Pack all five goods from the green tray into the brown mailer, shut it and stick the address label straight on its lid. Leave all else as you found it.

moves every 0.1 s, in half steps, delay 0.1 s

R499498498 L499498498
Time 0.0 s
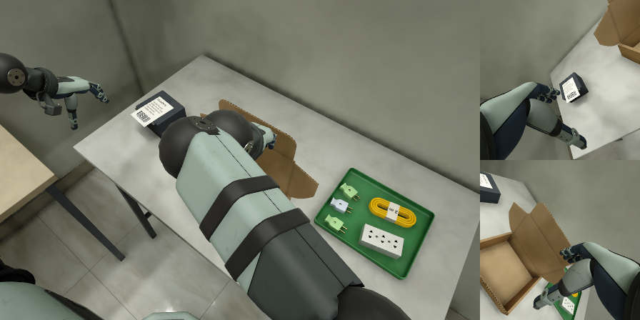C555 R509617332500600499547501588081t513490603i518589604m503590605r489590602e525563251 L414629376499600500454499411081t513510603i518411604m503411605r489410602e421557297

Lm500501500
Li498500500m500516499r500509501
Li497500500m500537488r500536496
Li496500500m501547468r502554473
Li497500500m502536463r502545457
Lm501517472r502522462
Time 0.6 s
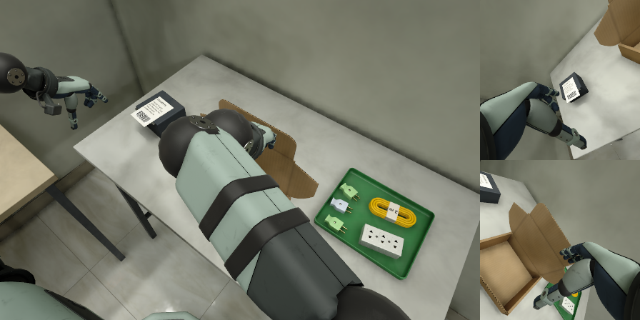C555 R509617332500600499547501588081t513490603i518589604m503590605r489590602e525563251 L414629376499600500454499411063t513510603i514411604m504459578r491463579e421557297

Li499500500r501504480
Lm500502494r500501493
Lm500500496r500500496
Rm500499500 Lr500499496
Ri498500500m500484499r500491501
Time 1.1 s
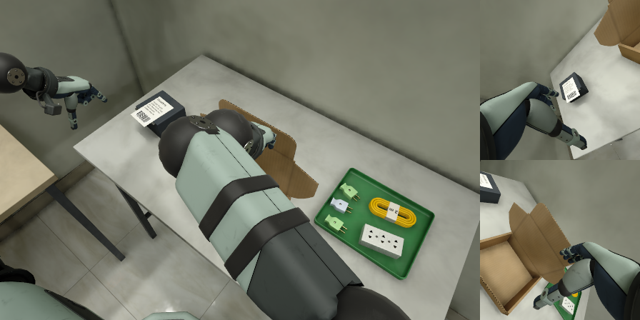C555 R509617332500600499547501588081t513490603i518589604m503590605r489590602e525563251 L414629376499600500454499411061t513511603i513411604m505464563r491467557e421557297

Ri496500500m500463488r500464495
Ri496500500m501453468r502446473
Ri497500500m502464463r502456456
Rm502483472r502479460
hold
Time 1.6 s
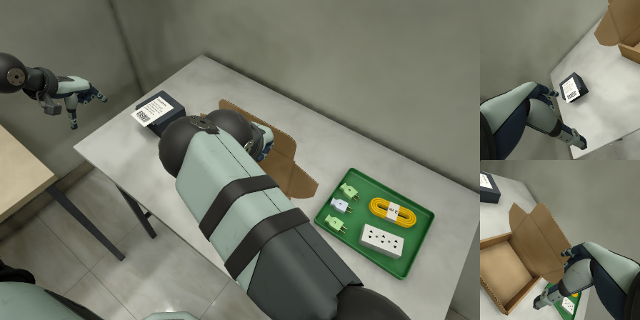C555 R509617332500600499547501588062t513490603i513589604m505539573r491534570e525563251 L414629376499600500454499411061t513511603i513411604m505463562r492466555e421557297

Rm500498494
R501500497m500500496r500500497
R512502492500506500500
R529504486500514500500
R550508478500524500500e507500486
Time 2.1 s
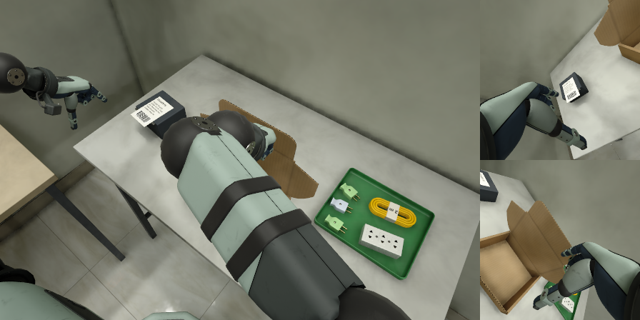C555 R512618331500600499551501586061t513489603i513589604m505537563r491534556e525563250 L414629377500600500454499411061t513511603i513411604m505463562r492466555e421557297

R569512473500532500500e506496479
R575512472502534499500e507498481
R575512472502534499500e502496482
R575512472500534500500e500496486
R574512470500536500500e502500492
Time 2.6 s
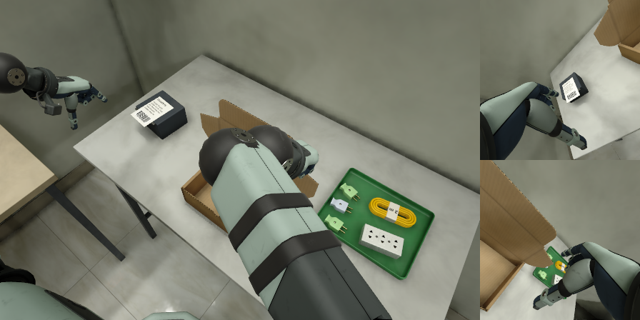C555 R532622324500600500575501566061t513489603i513589604m505537562r491533555e527562244 L414629376499600500454499411061t513511603i513411604m505463562r492466555e421557297

R574512470500536500500e499498496
R575512472502536499500
R567510474501532497500e499500503
R553508479499524498500e492498506
R532504486500516500500e491496504
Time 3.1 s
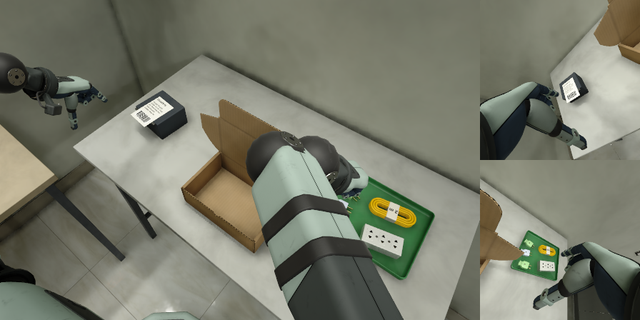C555 R549625317500600500591500542061t513489603i513589604m505537562r491534555e527562243 L414629376499600500454499411061t513511603i513411604m505463562r492466555e421557297

R512500492
hold
hold
hold
hold
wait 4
